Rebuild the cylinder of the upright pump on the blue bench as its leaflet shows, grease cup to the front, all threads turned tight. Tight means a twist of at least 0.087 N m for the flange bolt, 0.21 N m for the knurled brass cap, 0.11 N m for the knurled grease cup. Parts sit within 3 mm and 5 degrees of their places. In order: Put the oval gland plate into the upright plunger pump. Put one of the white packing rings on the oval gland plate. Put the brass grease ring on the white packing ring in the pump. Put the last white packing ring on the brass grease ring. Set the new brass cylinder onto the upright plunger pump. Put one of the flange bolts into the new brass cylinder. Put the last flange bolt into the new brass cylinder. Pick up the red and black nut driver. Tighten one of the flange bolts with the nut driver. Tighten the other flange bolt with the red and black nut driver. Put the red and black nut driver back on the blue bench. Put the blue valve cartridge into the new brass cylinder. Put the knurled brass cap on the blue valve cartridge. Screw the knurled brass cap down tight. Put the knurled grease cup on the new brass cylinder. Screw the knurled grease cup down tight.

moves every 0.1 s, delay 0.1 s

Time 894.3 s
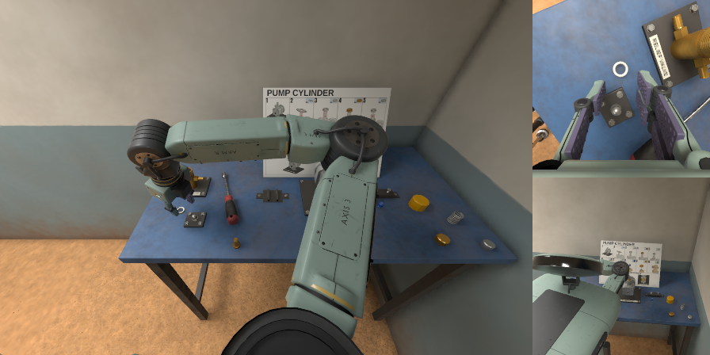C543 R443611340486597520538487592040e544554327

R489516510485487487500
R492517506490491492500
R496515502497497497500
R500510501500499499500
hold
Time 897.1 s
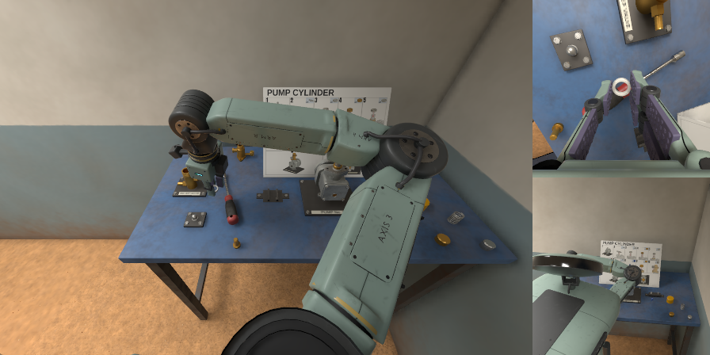C543 R470600348491597525523478595022e561553317

R557476507504501497500
R557476507502500496500
R557476508501501496500
R558477507500501496500
R558477507498501495500e518502473
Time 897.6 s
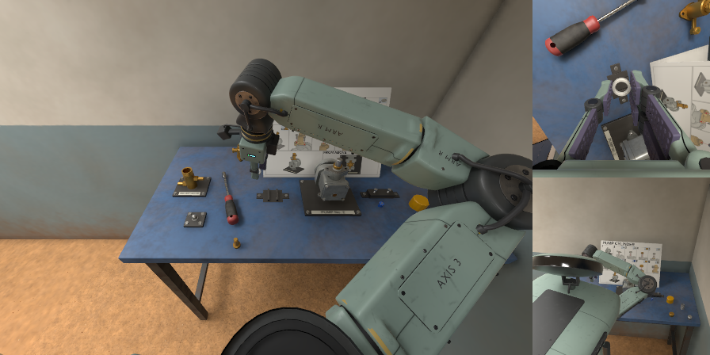C543 R502587352497595531522471593022e581552297

R557479507496501496500e514501476
R559480507494501497500e511488470
R560481507492500498500e507484473
R558483507490500498500e503491485
R556487506487500499500e498487492
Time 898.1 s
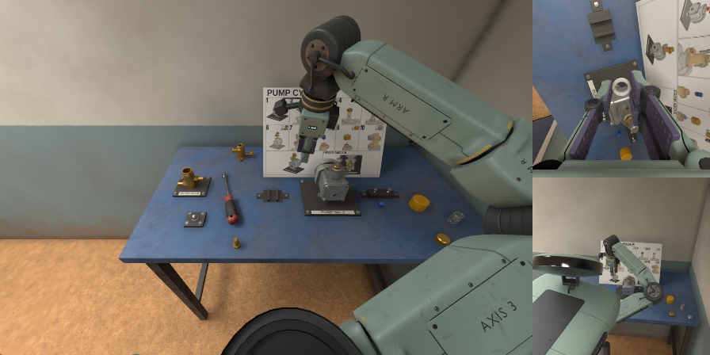C543 R534575356501598521522480595022e589550281

R550490505486501501500e495482495
R538492503489501501500e495489501
R526495502492500501500e496496505
R512498502
R503500501498500499500
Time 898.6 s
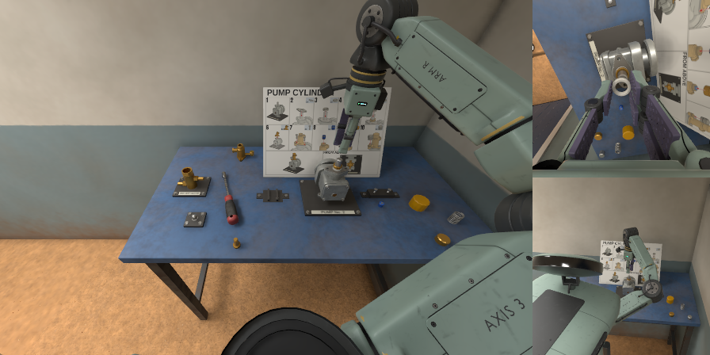C543 R555571357499600501522499597022e587545279

hold
hold
R500510500
R500520501
R500520501
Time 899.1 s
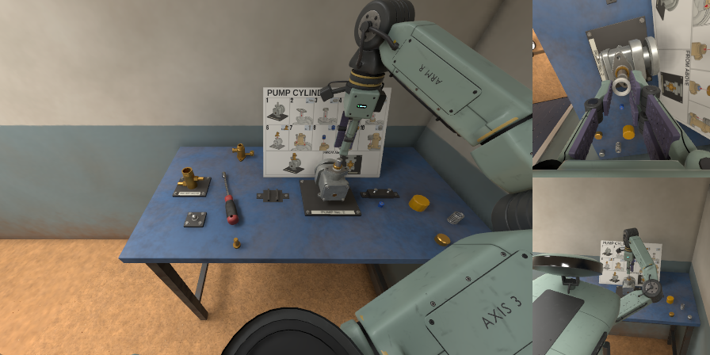C543 R555574358500600500522500597022e587545280

R500515500
R500511500
R500510500
R500513500
R500514500
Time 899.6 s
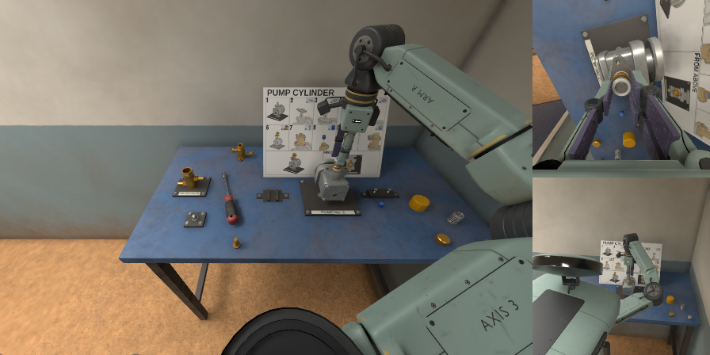C543 R555582358500600500522500597022e589549279

R500509500
R500503500
hold
hold
R500501500500500500512
hold
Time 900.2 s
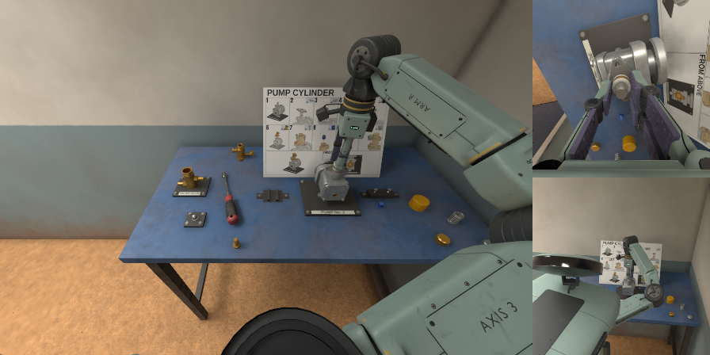C543 R555585358500600500522500597022e590551279

R500500500
hold
hold
hold
R500489500
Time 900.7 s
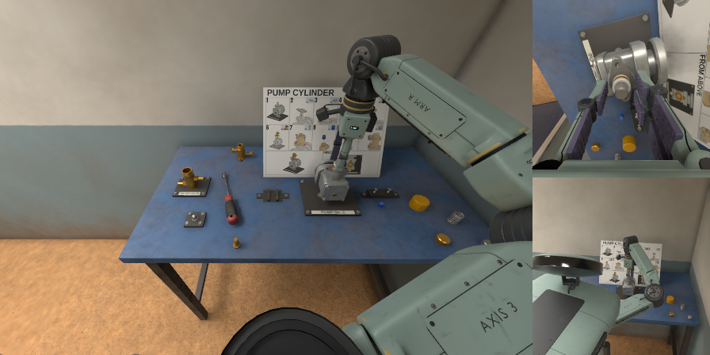C543 R555585358500600500522500597034e590551279

R499479501501500500500
R492475503503499500500
R482477506506498499500
R467487511511498498500
R453497516516497497518
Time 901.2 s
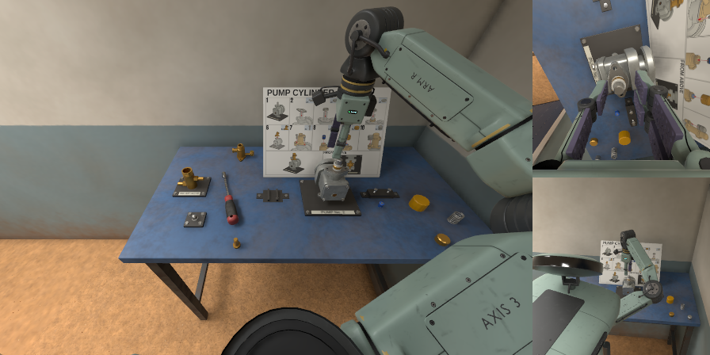C543 R550574360501600507521493598034e588546280

R446504520517496498500
R445506522514496499500
R445509524511496500500
R447512525508496501500
R447514526505495502500
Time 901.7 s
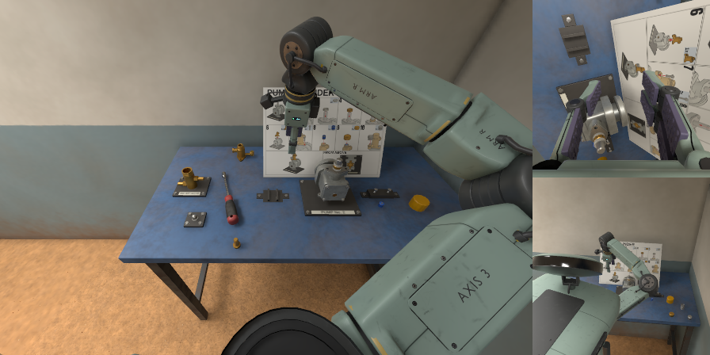C543 R520577371502595532513468594052e582544289

R449515527503495502500e476513540
R451517530502495503500e474523544
R455521533502495503500e473521539
R460523538503496502500e471517534
R466524542503496501500e471514529
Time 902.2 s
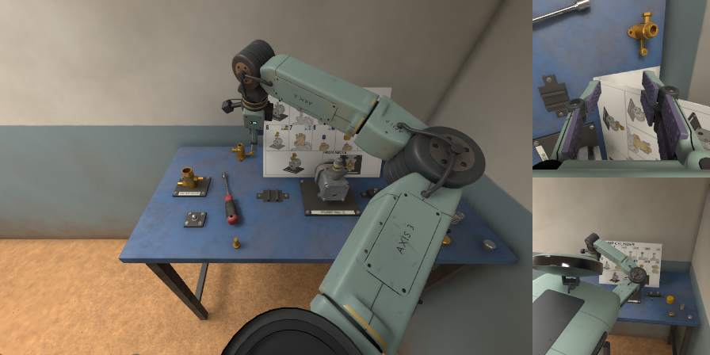C543 R496585385496594535507465593052e568551310

R476525544503496501500e473514525
R484524542504496501500e478515520
R492518532e486514513
R496513522502499500500
R500507511
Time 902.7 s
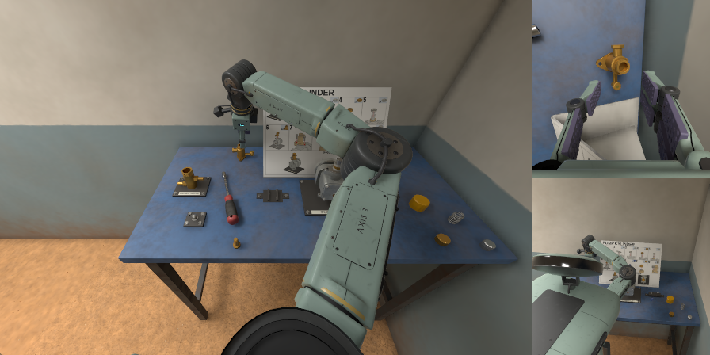C543 R484598407492592539501461592052e554558323

R500503504
R501500501501500500500
hold
hold
R500501500
hold
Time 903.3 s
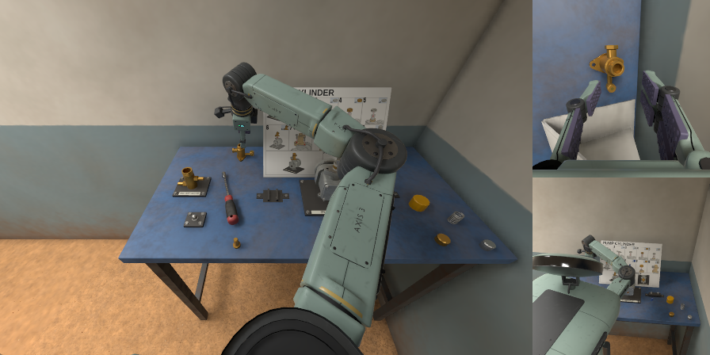C543 R484599409493591540501460592052e553559324

R500501500
hold
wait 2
R496504504488500498500
R491507508476500496500
R488511508475499495500
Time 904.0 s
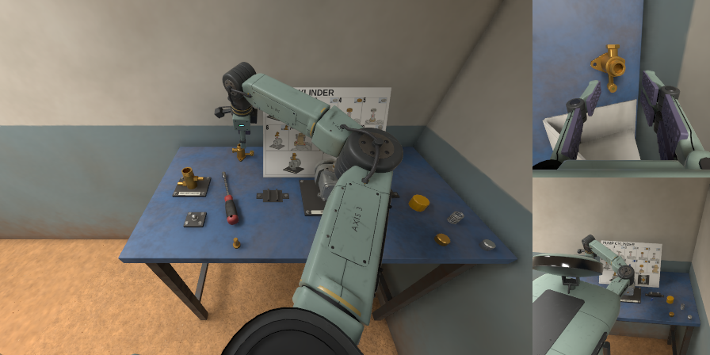C543 R483600410494594533501466594052e549559326

R491514506478499495500
R494517504484500497500
R496521501
R500523500
R501521500
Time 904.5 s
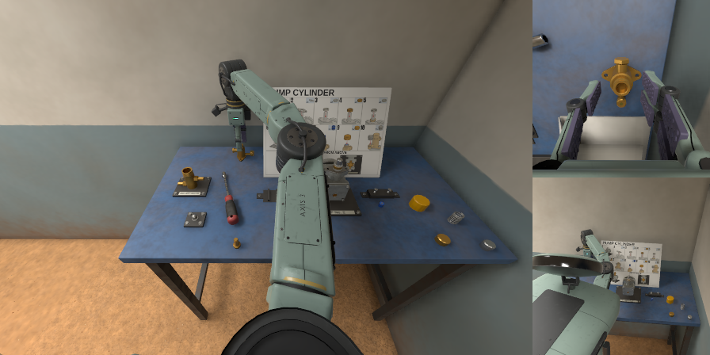C543 R479608413500600500499500600052e522563335

R500515500500500500500
hold
R500501500
hold
R500500500500500500471
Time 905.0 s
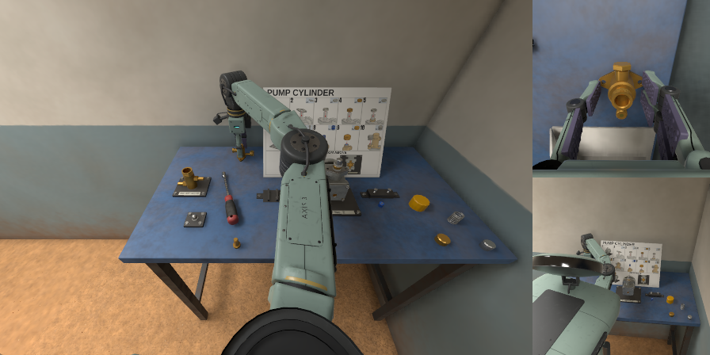C543 R479615413500600500499500600052e524566335

hold
hold
hold
hold
hold
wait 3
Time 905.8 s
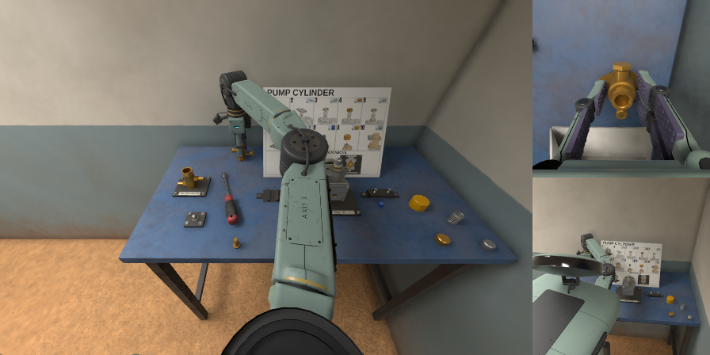C543 R479615413500600500499500600034e524566335

hold
hold
hold
R500500500500500500490
hold
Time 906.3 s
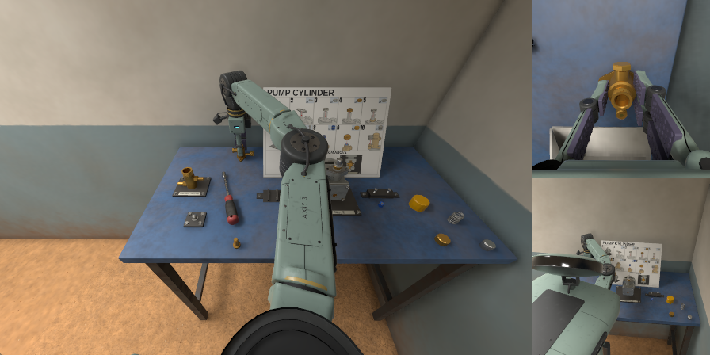C543 R479615413500600500499500600031e524566335

hold
hold
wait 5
R501488498501501500500
R501477494503504500500
R502470484507509502500
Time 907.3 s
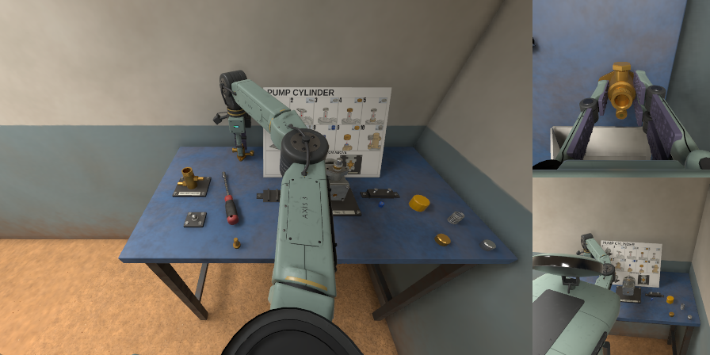C543 R479613412500600500499500600030e525565334

R502469474510514504500
R506468466512519505500
R510465459514523507500
R518464457513525508500e554482466
R529465459509527508500
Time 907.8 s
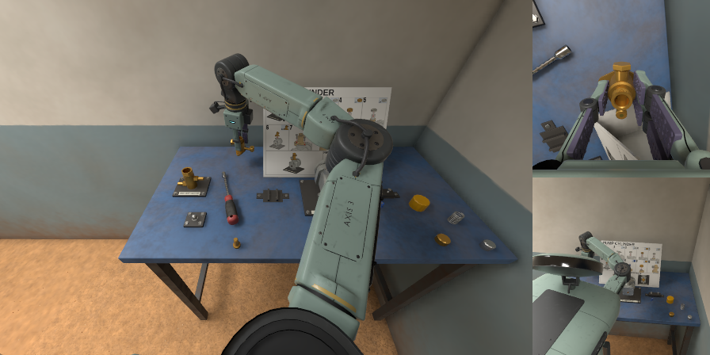C543 R481598400497598519525482595030e550555324

R539467463505527507500
R544470469502525506500
R549473473500524506500
R553474475499524505500
R554477477497524504500
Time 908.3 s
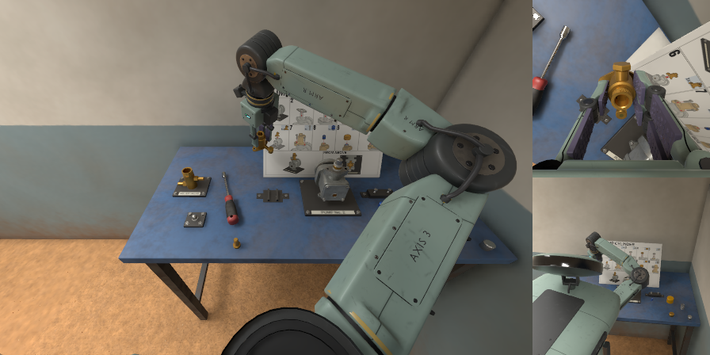C543 R503580378498594534572477566030e573546303

R556479477495524504500
R557482477493524505500e518497469
R558485477490524506500
R558488478487524505500
R555491480485522505500
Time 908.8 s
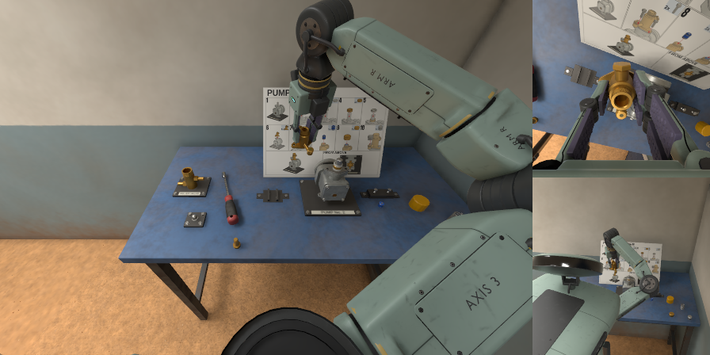C543 R533570366502597524595490530030e584544285

R545495484486519504500
R534497488488514502500
R522498492492509501500
hold
R502499500499501500500
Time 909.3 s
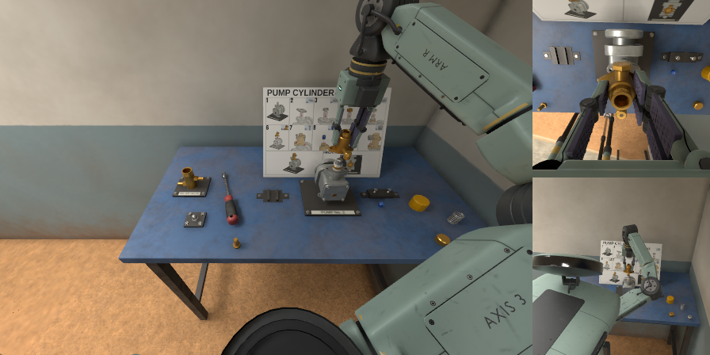C543 R554567358500600501600500501030e585541280

hold
hold
R500510500
R500520500500499500500
R501520500
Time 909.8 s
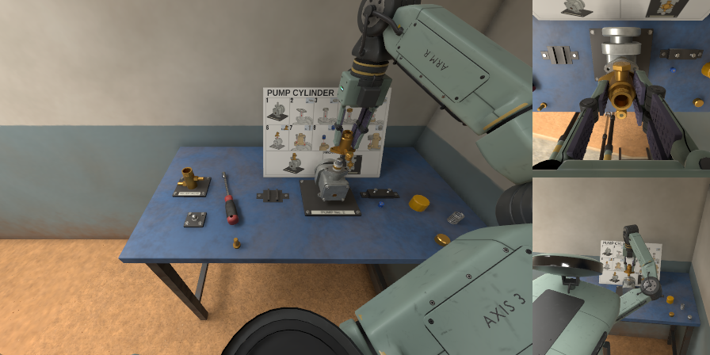C543 R555569358500600500600500500030e586542280

R500514499
R499510499
R500510500
R500511500
R500511500
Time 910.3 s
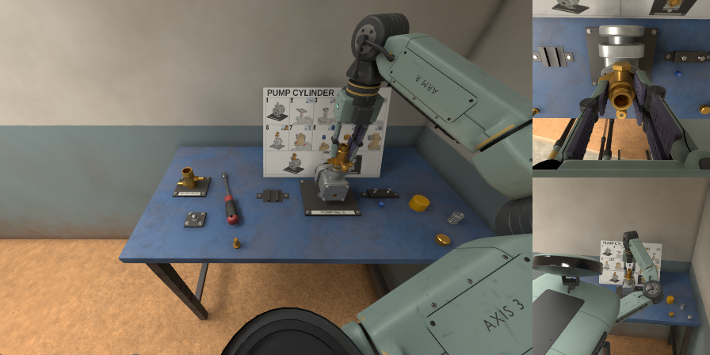C543 R555577358500600500600500501030e588546279

R500511500
R500510500
R500506500
hold
hold
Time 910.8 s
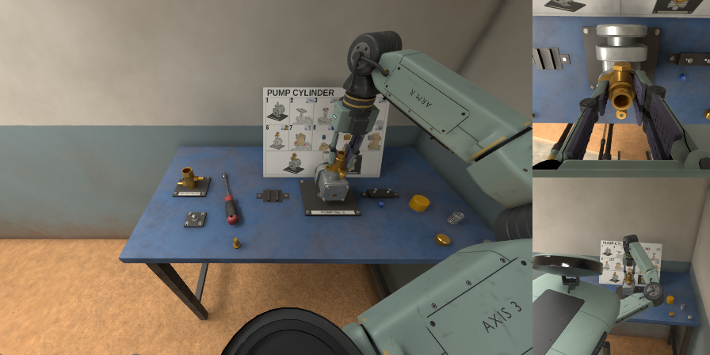C543 R555584358500600500600500501030e589549279

R500501500500500500514
hold
hold
hold
hold
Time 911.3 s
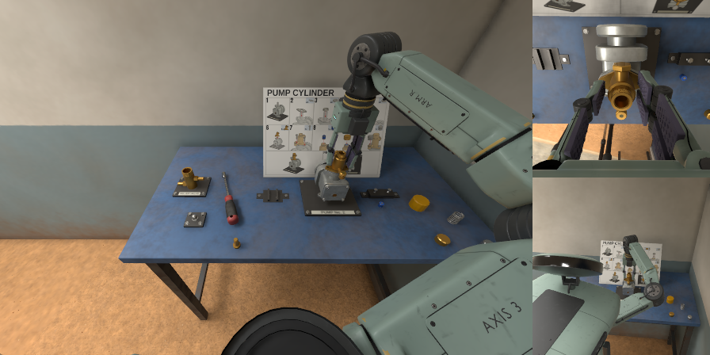C543 R555584358500600500600500501042e589549279

hold
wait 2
R500489500
R501478500
R504473499502498498500
R510474499506493496500
